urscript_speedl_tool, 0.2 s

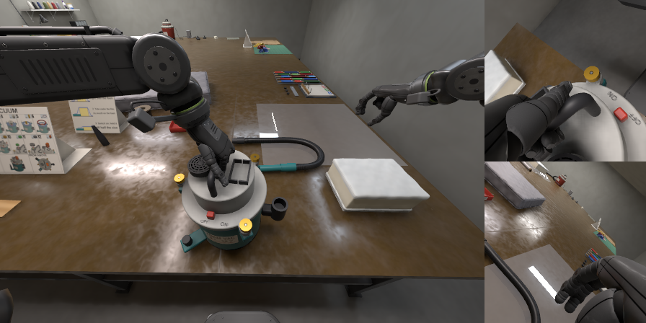R 343 217 411, -5 97 25, -20 -25 95, 32, tips 12 17 105, 20 62 105, 5 61 105, -8 34 55, -18 33 50. L -76 254 240, -33 94 4, -94 -33 13, 0, tips 53 -81 67, 19 -41 65, 4 -41 59, -10 -40 62, -26 -55 72. Base. Head 0 43. Camera 569, 0 69 73, 100 0 0

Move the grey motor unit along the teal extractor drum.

speedl(in_tool([0.006, -0.003, -0.005, 0.00, 0.00, 0.00]), a=5) # right
rq_move(153) # right
set_thumb([0.000, 0.000, 0.000]) # right
set_index([0.000, 0.000, 0.000]) # right
set_middle([0.000, 0.000, 0.000]) # right
set_ring([0.000, 0.000, 0.000]) # right
set_little([0.000, 0.000, 0.000]) # right
speedl(in_tool([0.150, 0.038, 0.047, 0.01, -0.12, 0.42]), a=5) # left
rq_move(255) # left
set_thumb([0.000, 0.000, 0.000]) # left
set_index([0.000, 0.000, 0.000]) # left
set_middle([0.000, 0.000, 0.000]) # left
set_ring([0.000, 0.000, 0.000]) # left
set_little([0.001, 0.008, -0.004]) # left
set_base([0.000, 0.000, 0.00])
set_head([0.00, 0.00])
